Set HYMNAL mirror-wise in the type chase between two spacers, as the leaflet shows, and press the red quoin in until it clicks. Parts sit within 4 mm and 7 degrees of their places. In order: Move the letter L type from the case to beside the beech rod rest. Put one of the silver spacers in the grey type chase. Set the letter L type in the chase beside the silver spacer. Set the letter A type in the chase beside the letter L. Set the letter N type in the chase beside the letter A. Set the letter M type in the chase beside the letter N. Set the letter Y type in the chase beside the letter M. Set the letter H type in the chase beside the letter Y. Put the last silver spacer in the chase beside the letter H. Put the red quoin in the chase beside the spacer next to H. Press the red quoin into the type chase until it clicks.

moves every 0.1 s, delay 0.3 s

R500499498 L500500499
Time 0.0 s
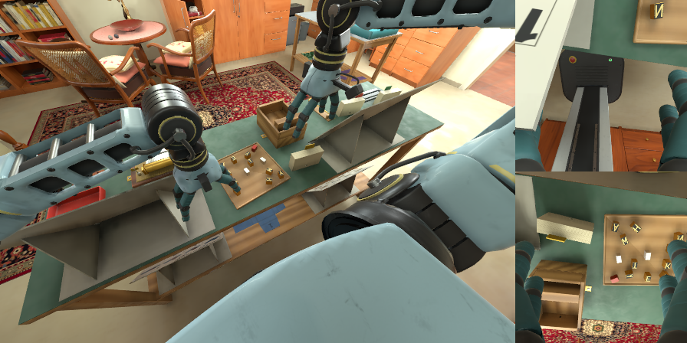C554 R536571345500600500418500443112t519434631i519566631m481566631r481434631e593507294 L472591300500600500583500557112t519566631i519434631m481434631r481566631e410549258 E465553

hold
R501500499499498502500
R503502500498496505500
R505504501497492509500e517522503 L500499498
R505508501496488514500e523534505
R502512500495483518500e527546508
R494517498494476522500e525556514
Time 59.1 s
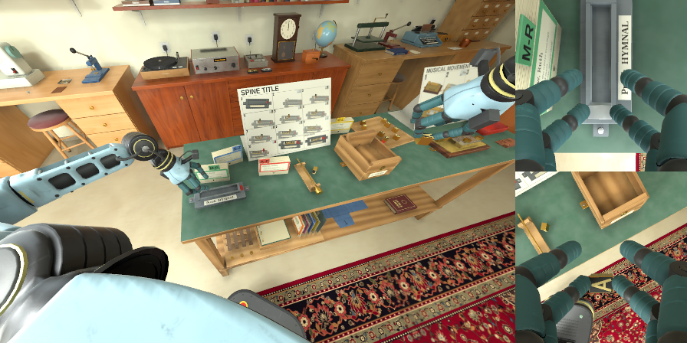C550 R600559334511588546597500476032t519476631i519524631m481518631r481483631e614527236 L453621340546588512525500403032t519524631i519476631m481481631r481516630e383564272 E524549

L500519499e500495505
L499513499e500494504
L498508498
hold
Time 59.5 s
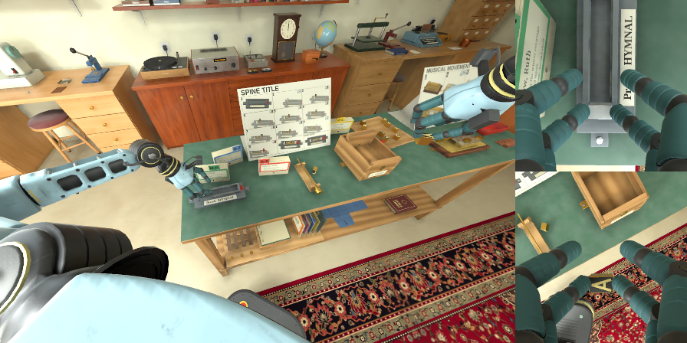C550 R600559334511588546597500476032t519476631i519524631m481518631r481483631e614527236 L453628340546588512526500403032t519524631i519476631m481481631r481516630e383563274 E524549

hold
hold
hold
Lm500495500r500509500
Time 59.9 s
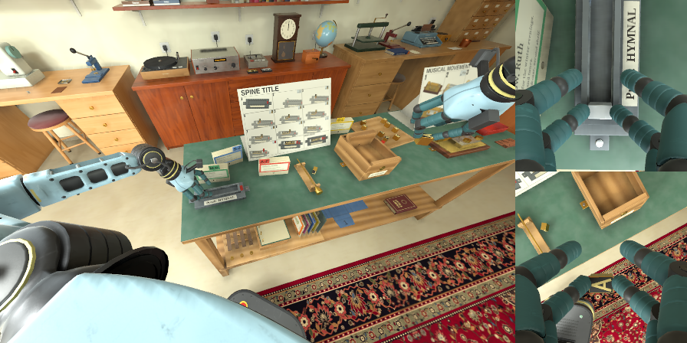C550 R600559334511588546597500476032t519476631i519524631m481518631r481483631e614527236 L453630340545588512526500403032t519524631i519476631m481481631r481516630e383562274 E524549

Lm500492500r500508499
Lm500491500
Lm500495500r500506500
L500501499m500501500r500501501
Lm500503500r500499501
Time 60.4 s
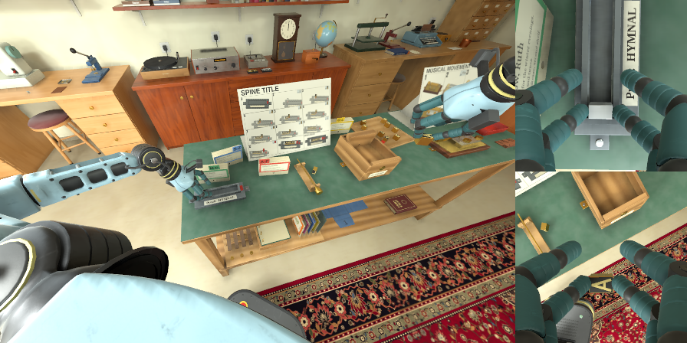C550 R600559334511588546597500476032t519476631i519524631m481518631r481483631e614527236 L453630340545588512526500403032t519524631i519476631m481477631r481522630e383562274 E524549

Lr500498501
Lm500502500r500498501
hold
hold
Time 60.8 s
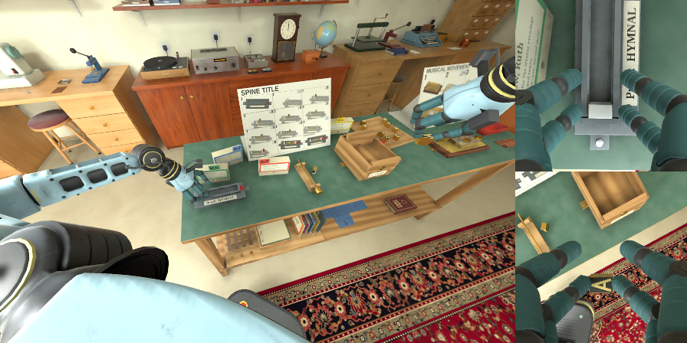C550 R600559334511588546597500476032t519476631i519524631m481518631r481483631e614527236 L453630340545588512526500403032t519524631i519476631m481476631r481524630e383562274 E524549

L501494499501500500500t500497499i500504499m500504499r500497499
L502486499t500491497i500513496m500512496r500488496
L509477501501498500500t500497499i500505499m500505499r500495499
L520472504501495499500t500492498i500513496m500512496r500487496
L538473510501491497500t500503502i500495502m500495502r500505502
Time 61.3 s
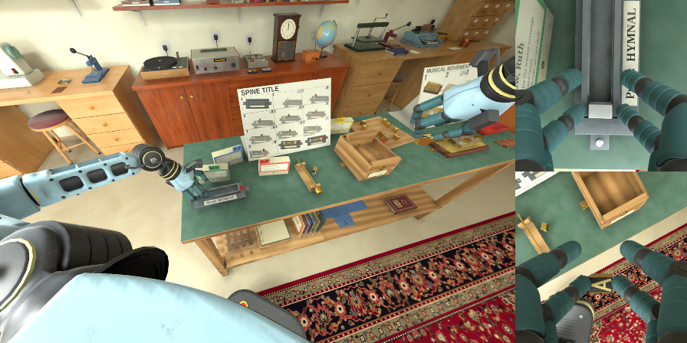C550 R600559334511588546597500476032t519476631i519524631m481518631r481483631e614527236 L453628340545588512526500403026t519521630i519479630m481480630r481520630e383562274 E524549

L555479516502488496500i500495502m500494502
L567485519502485495500
L574489521503483494500
L577490521503482493500
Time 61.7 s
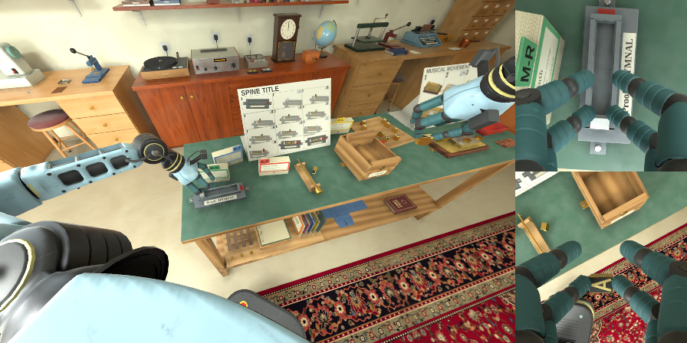C550 R600559334511588546597500476032t519476631i519524631m481518631r481483631e614527237 L463620343546587517534501406020t519519631i519483630m481483630r481517630e384560280 E524549

L579490521504482493500
L579490520505482493500e556477564
L579491520505482493500
L579491520505482494500
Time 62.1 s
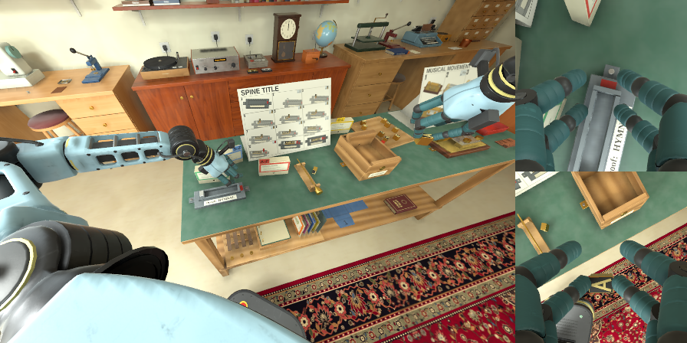C550 R600559334512588546597500476032t519476631i519524631m481518631r481483631e614527236 L486617350546584528551501414026t519521631i519479631m481479631r481521631e394553301 E524549

L579491520505482494500
L579492520506482494500
L579493520506482494500
L578498520507482495500e584503522
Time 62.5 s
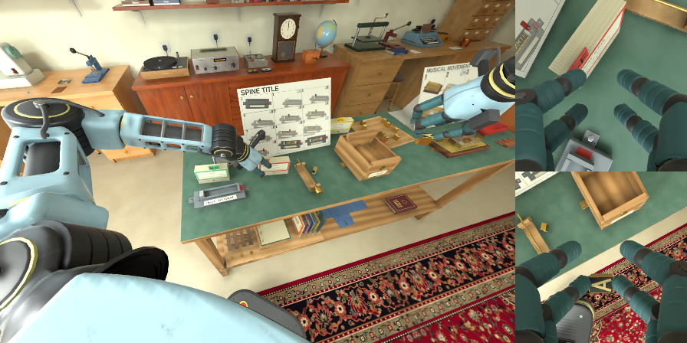C550 R600559334511588546597500476032t519476631i519524631m481518631r481483631e614527236 L511614357544580540567501426026t519521631i519479631m481479631r481521631e415547319 E524549

L578504520506482495500
L577511519507482495500
L574517519507483496500
L565524516506485496500
